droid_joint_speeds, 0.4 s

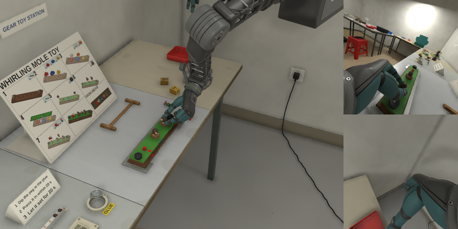R joints 81 17 -91 91 -125 88 -57, 561 26 200, -1 32 -95, 74 -64 -23, 72, tips 15 -12 123, 16 105 124, 6 44 75, -10 40 66. L joints 34 84 -98 117 -157 103 53, 199 599 46, 40 72 -57, 87 -50 -2, 5, tips 19 -33 124, 16 -62 125, 6 -45 63, -10 -43 55. Torso joints 386. Base. Camera -514 1403 862, 52 -61 -59, -75 -66 1

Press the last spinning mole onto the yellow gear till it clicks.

[0.00, -0.01, 0.00, -0.01, 0.00, 0.00, 0.00, 0.25, 0.000, 0.000, 0.000, 0.000, 0.000, 0.000, 0.000, 0.000, 0.000, 0.000, 0.000, 0.000, 0.02, 0.05, 0.02, 0.05, 0.01, 0.03, -0.03, 0.87, 0.002, 0.029, 0.005, -0.001, -0.028, 0.005, 0.000, 0.000, 0.000, 0.000, 0.000, 0.000, 0.001, 0.000, 0.000, 0.000]
